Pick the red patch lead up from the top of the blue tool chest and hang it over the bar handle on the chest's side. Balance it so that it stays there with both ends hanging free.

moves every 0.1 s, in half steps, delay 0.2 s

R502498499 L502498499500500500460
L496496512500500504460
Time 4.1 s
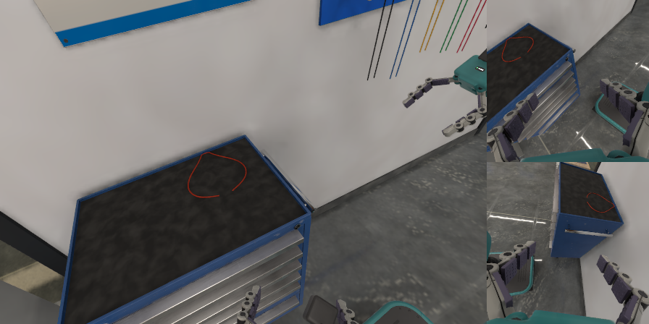C542 R600592372425565488478492597116e660505287 L504603280514568572598503479116e581505240

L485492533501498513460
L472488562505496523460
L460484588508494532460
L453480607514490538469
L450476616519488542500
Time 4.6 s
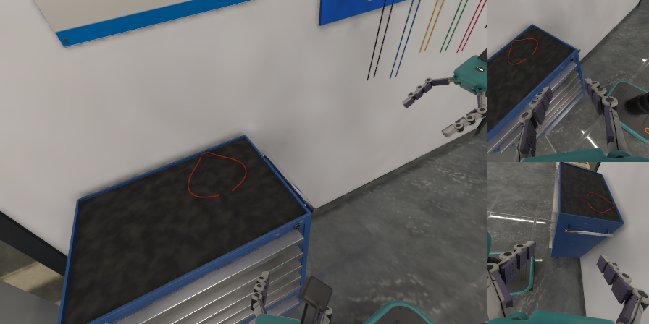C542 R599592372425565488478492597116e660505287 L502603284510568573598508479068e582505240

L451474618524486542500
L453474618528486541500
L457474616533484538500
L458476615535484534500
L460478614538482531500
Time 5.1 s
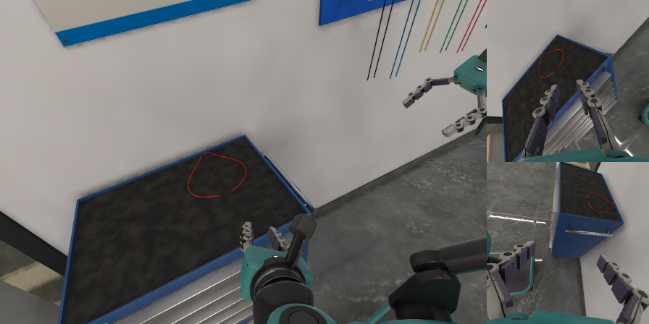C542 R600592373425565488478492597116e660505287 L491599310484556581592539491037e583505240

L460480614540480527500
L463484615541478521500
L464488616541478517500
L467494617542476511500
L468500619542476507500
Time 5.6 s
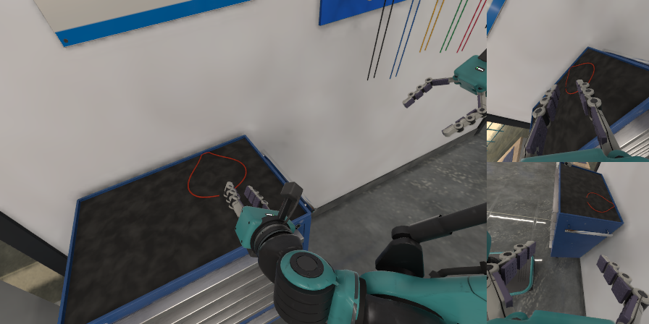C542 R600592373425565488478492597116e660505287 L482595334464529589582556515037e568506247

L470508619541474498500
L472516618540472492500
L477526618534470483500
L480534616529468478500
L484538611523468472500
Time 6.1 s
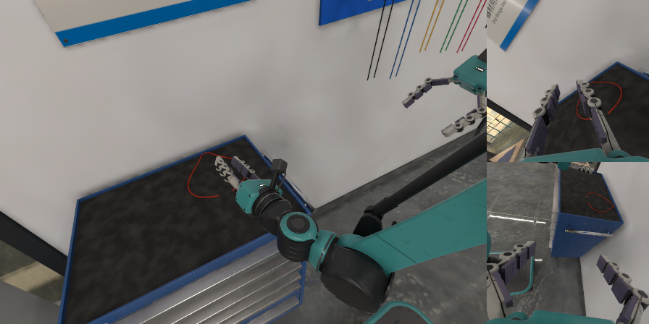C542 R599592373425565488478492597116e660505287 L475597359448503585575548545037e549516267

L488542606517470466500
L492546601510470463500
L497550598504472460500
L503552592500474458500
L506550586497476457500
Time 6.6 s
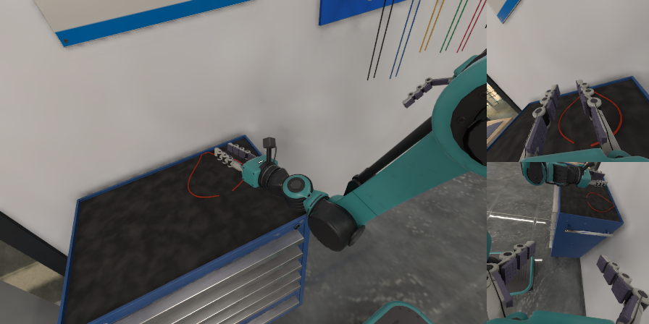C542 R600592373425565488478492597116e660505287 L471605381431505572571525566037e548526287

L509550579493478458500
L510550574488480458500
L510550569485480457500
R501496497 L508552566485482457500
L501560563485484460500
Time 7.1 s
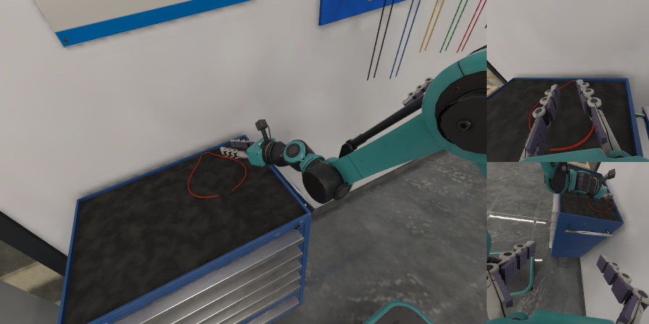C542 R600592373425565488478492597116e660505287 L472617399425529559563507577037e553531296

L491574562487488468500
L482576554491494477500
L475570539
L476548522499500494500
L486524508
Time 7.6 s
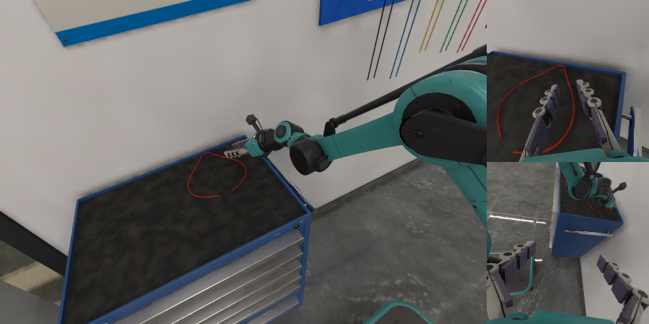C542 R600592373425565488478492597116e660505287 L471631412429551548556501583037e553540304

hold
hold
hold
hold
hold
hold
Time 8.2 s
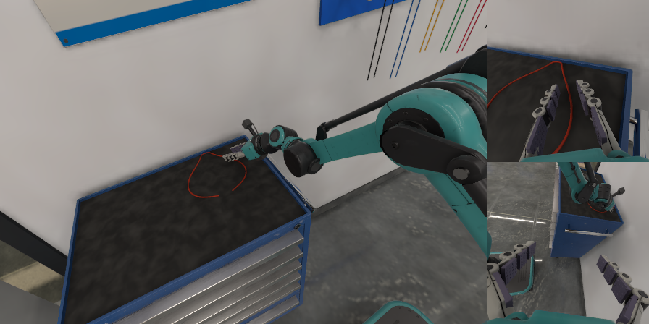C542 R600592373425565488478492597116e660505287 L469636414430553548556500583037e550545307

L501494497
L501492494
hold
hold
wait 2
L499500498500500500486
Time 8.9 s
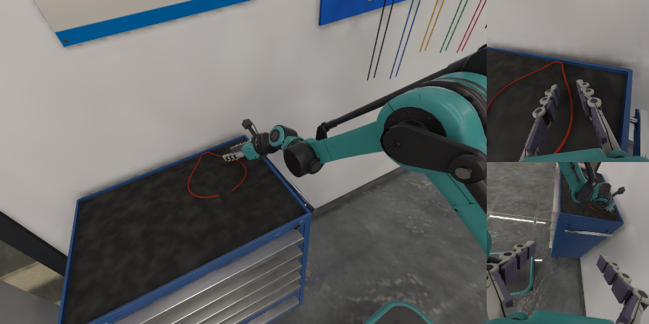C542 R600592373425565488478492597116e660505287 L469636414430553548556500583037e550545307

L499504498
L499508498
L499510498
L501512497
L501512497
L501510497
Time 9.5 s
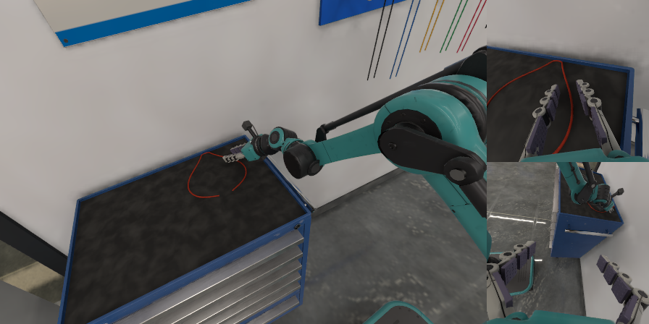C542 R600592373425565488478492597116e660505287 L468637414430553548556500583036e550546307

L501510497
L501510497
L501496497
hold
hold
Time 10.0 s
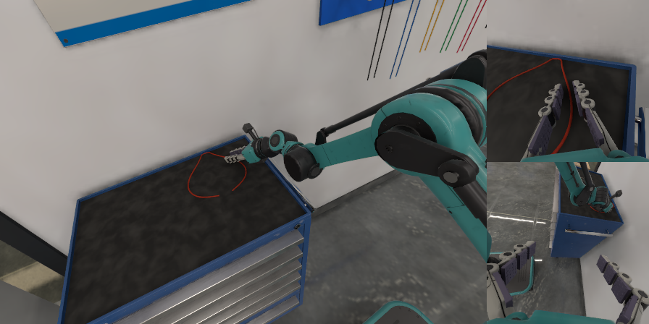C542 R600592372425565488478492597116e660505287 L468639414429552548557500583023e549547308

hold
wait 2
L500498500500500500478
L500500500
L499502498
L501502497
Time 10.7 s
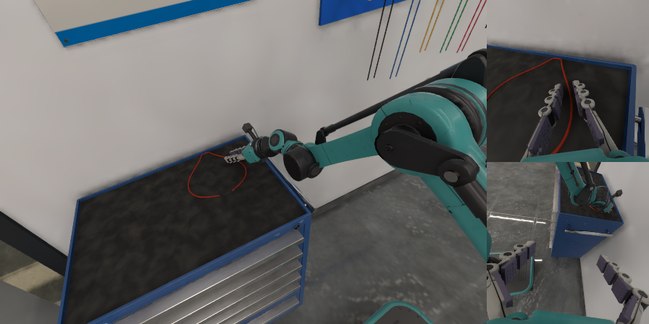C542 R600592373425565488478492597116e660505287 L468639413430553548556500583023e550547308

hold
hold
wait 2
L501486497
L501466497
L507432496
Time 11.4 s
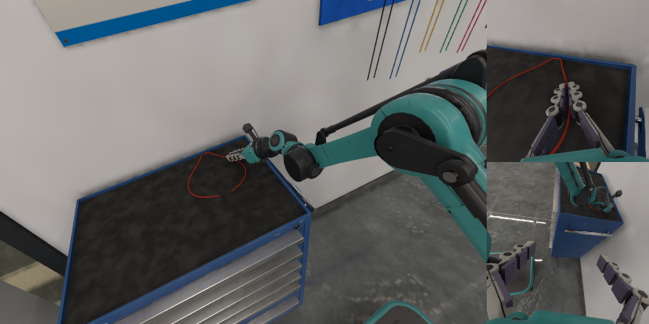C542 R600592373425565488478492597116e660505287 L468640414430552548557500582004e549547308

L516402492498502501500
L532384487497506502500
L543376483494510506500
L555374478491514508500
L561376477489518509500
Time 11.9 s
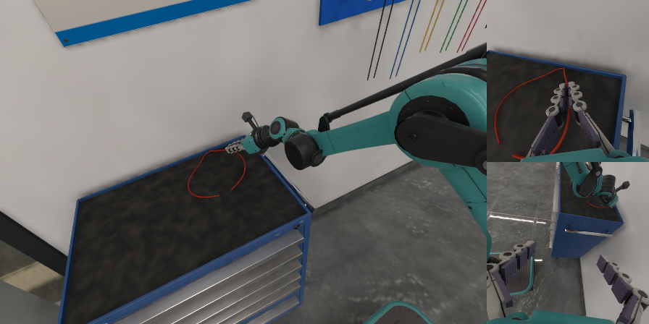C542 R600592373425565488478492597116e660505287 L470627413430553548557501582004e553539303

L564378474487520510500
L567378475487520510500
L567378475487520510500
L567378475489520509500
L566378473489520509500
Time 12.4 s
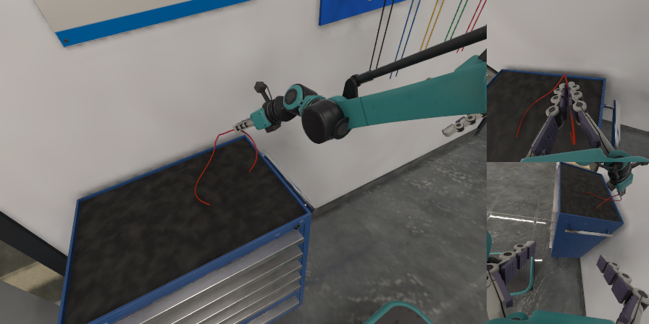C542 R600592373425565488478492597116e660505287 L483602408433554552566511574004e562522289

L566378473487520510500
L566378473487520510500
L565380476487520510500
L565380476487520510500
L562382475487522510500
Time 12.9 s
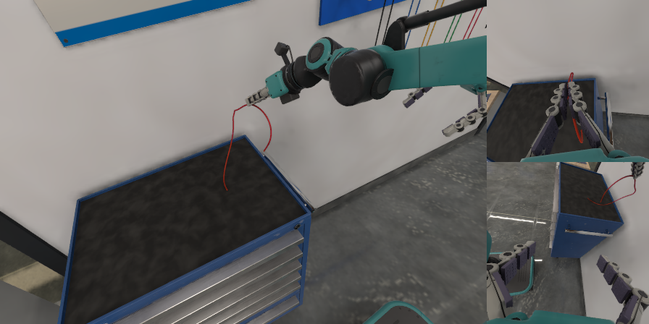C542 R600592373425565488478492597116e660505287 L496577404438555556575522563004e571512272

L556392477487522510500
L553406479487522510500
L545426482487520510500
L540444485489520509500
L532466487491518508500
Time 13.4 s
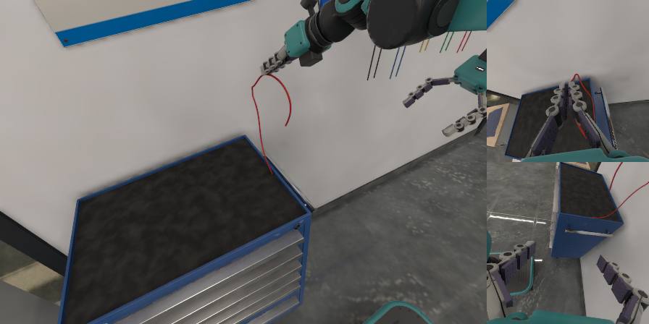C542 R600592372425565488478492597116e660505287 L509555399443556559581532548004e577507259

L526480489493516507500
L518490491494510506500
L510494494495506503500
L507496496
L502498496498502501500
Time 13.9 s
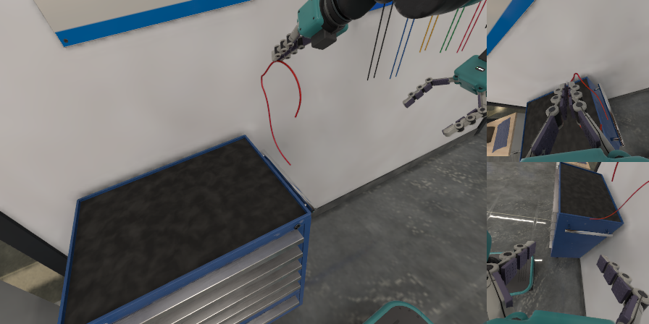C542 R600592373425565488478492597116e660505287 L515548397447557562584540536004e579506254

hold
hold
hold
hold
hold
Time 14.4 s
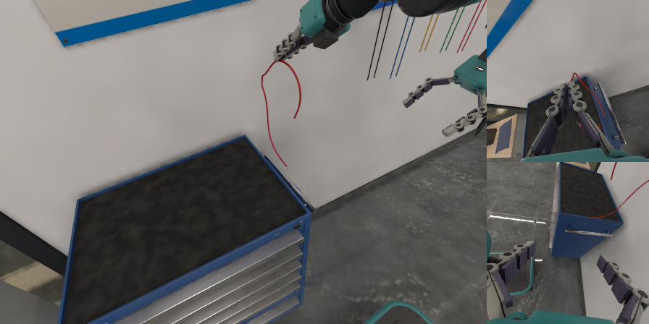C542 R600592373425565488478492597116e660505287 L516548397447558562585541534004e579506254

hold
hold
L501496497
hold
hold
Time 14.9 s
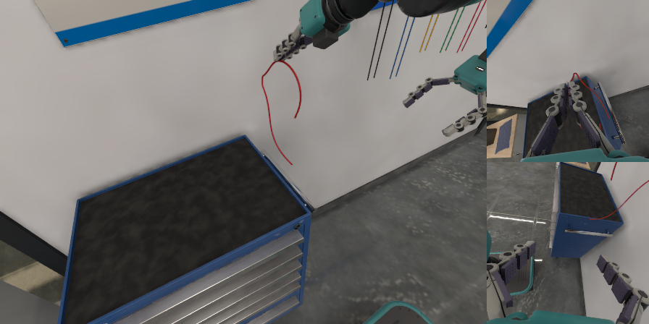C542 R600592373425565488478492597116e660505287 L516548397447558562585541534004e579506254

hold
hold
hold
hold
hold
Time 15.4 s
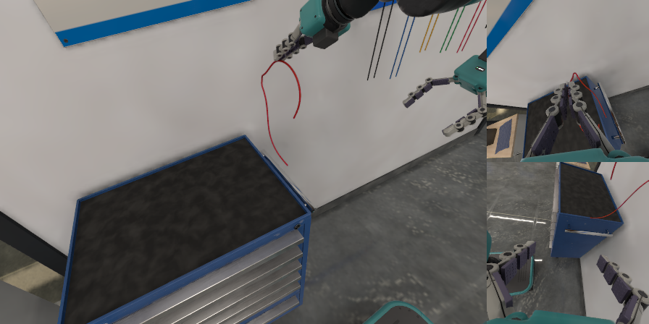C542 R600592373425565488478492597116e660505287 L516548397447558562585541534004e579506254

hold
hold
hold
hold
hold
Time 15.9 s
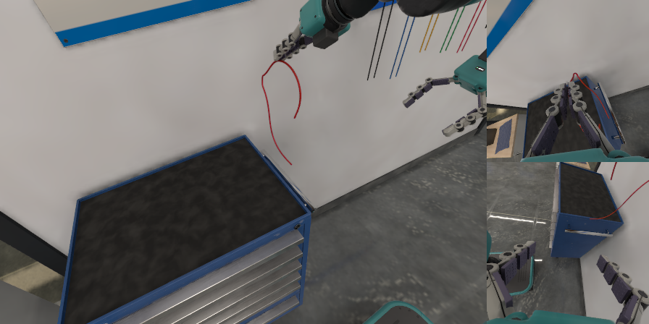C542 R600592373425565488478492597116e660505287 L516548397447558562585541534004e579506254

hold
hold
hold
hold
hold
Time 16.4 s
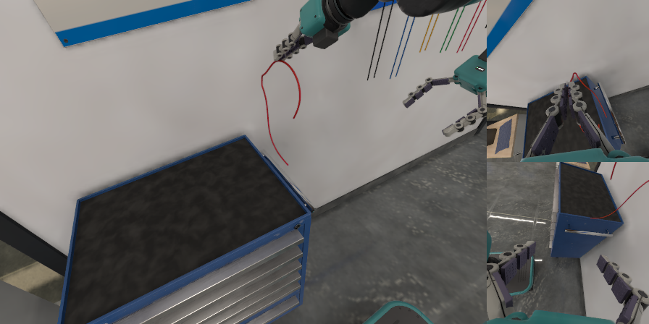C542 R600592373425565488478492597116e660505287 L516548397447558562585541534004e579506254

hold
hold
hold
hold
hold
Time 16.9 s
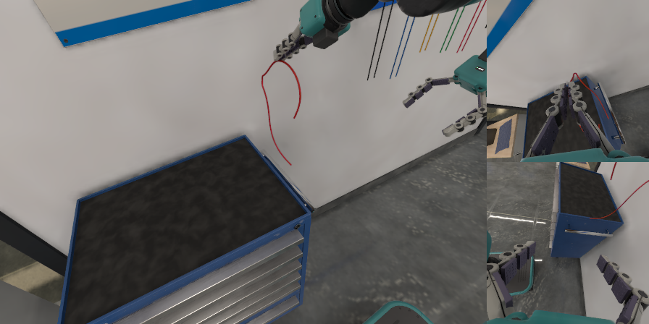C542 R600592373425565488478492597116e660505287 L516548397447558562585541534004e579506254

hold
hold
hold
hold
hold
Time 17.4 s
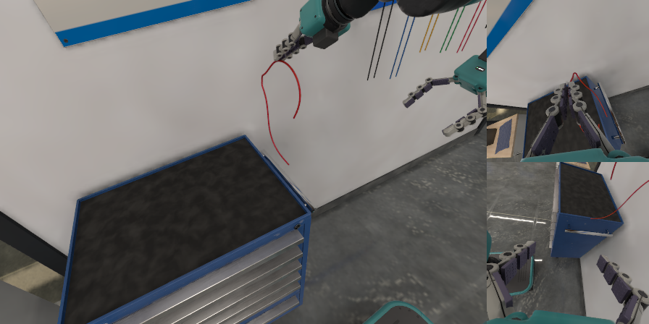C542 R600592373425565488478492597116e660505287 L516548397447558562585541534004e579506254

hold
hold
hold
hold
hold
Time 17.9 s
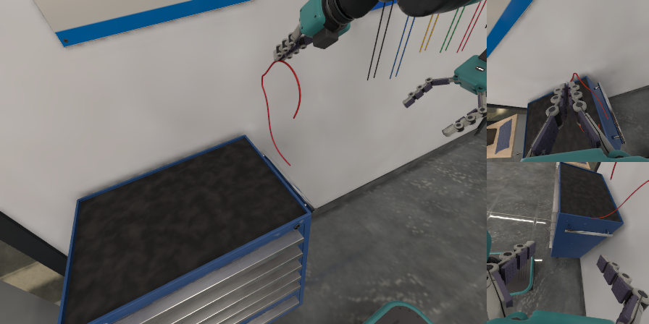C542 R600592373425565488478492597116e660505287 L516548397447558562585541534004e579506254

hold
hold
hold
hold
hold
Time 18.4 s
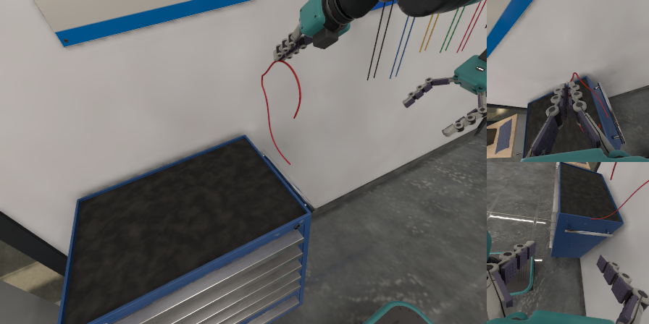C542 R600592373425565488478492597116e660505287 L516548397447558562585541534004e579506254

hold
hold
hold
hold
hold
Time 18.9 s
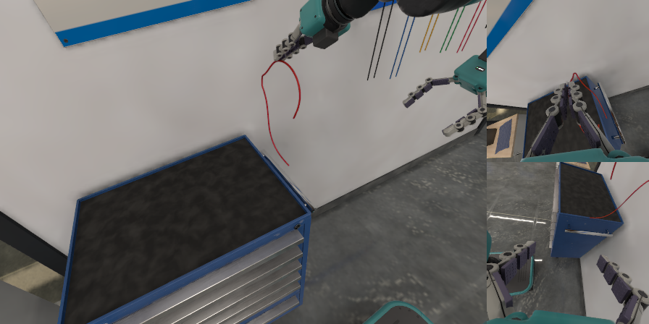C542 R600592373425565488478492597116e660505287 L516548397447558562585541534004e579506254

hold
hold
hold
hold
L500514496499504503500
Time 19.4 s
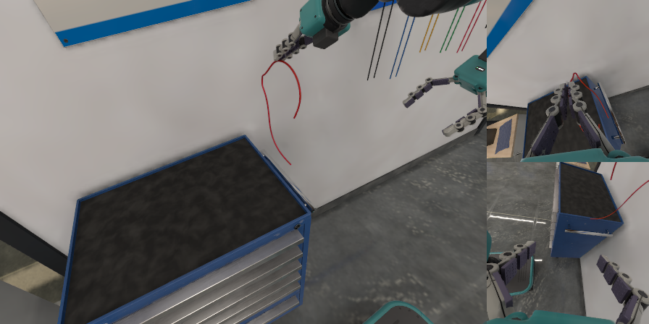C542 R600592373425565488478492597116e660505287 L516548397447558562585541534004e579506254

L500536496498508504500
L496562493495512508500
L492582491494516509500
L483600487
L476614484498508504500
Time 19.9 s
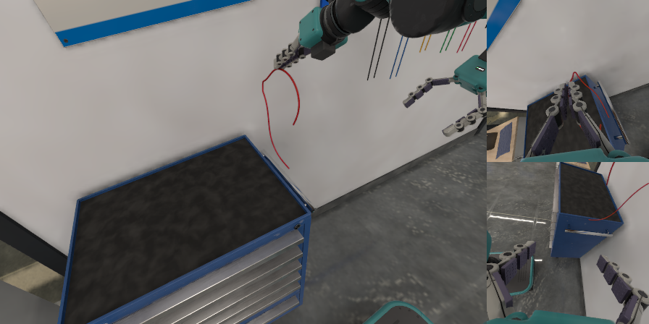C542 R600592373425565488478492597116e660505287 L516555396448557564585544530004e579506254

L477624486498504501500
L488630491
L509628504497494499500
L531622516498486497500
L552614531498478497500
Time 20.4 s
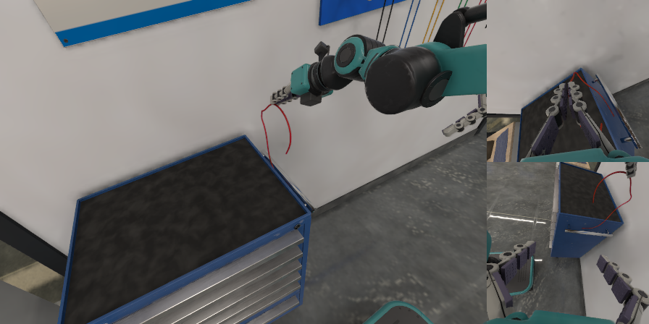C542 R600592373425565488478492597116e660505287 L512580395450556565585547525004e576507258

L567606541499470494500
L573602546499466494500
L576600547500464493500
L570606541501464494500
L563612534501462494500
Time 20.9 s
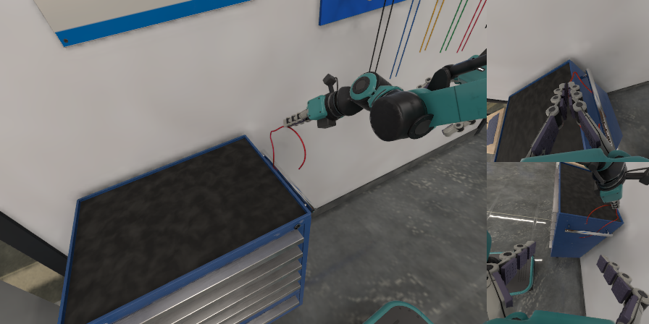C542 R600592373425565488478492597116e660505287 L523603402440558555580545539004e576513277

L549620522500458493500
L537626510500454493500
L527630502499452491500
L522632498500454493500
L515632498500458493500
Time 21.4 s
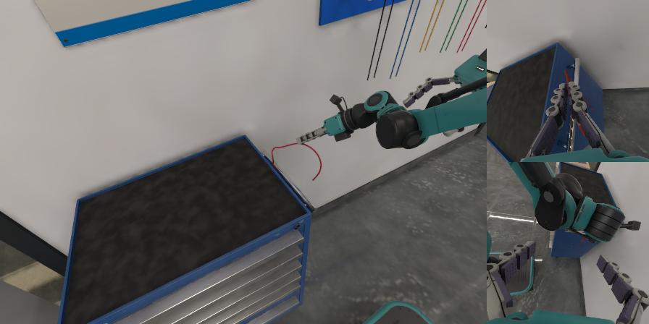C542 R600592373425565488478492597116e660505287 L533625408430560539569542559004e580528300

L510628496500464493500
L501616494500470493500
L497598495501478494500
L495576496501484497500
L495556496501488497500
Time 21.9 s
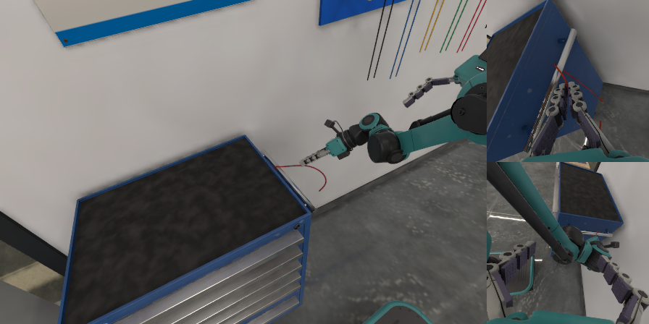C542 R600592373425565488478492597116e660505287 L536655408425563517550539578004e583550317

L498534497
hold
hold
hold
hold
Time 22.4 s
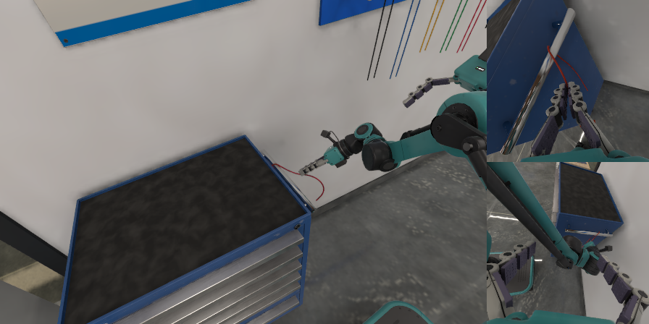C542 R600592373425565488478492597116e660505287 L536665408424564512545538581004e583560322

hold
hold
hold
hold
hold
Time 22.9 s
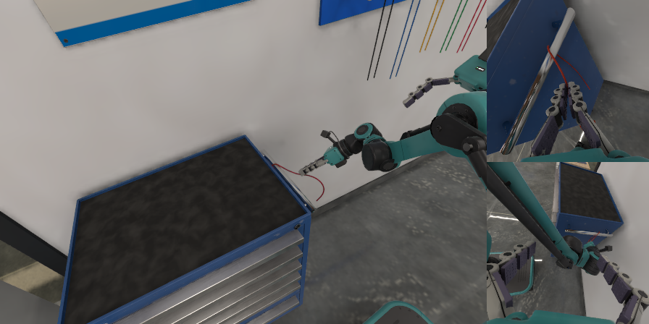C542 R600592373425565488478492597116e660505287 L536665408425564512545538581004e583560322

hold
hold
hold
hold
hold
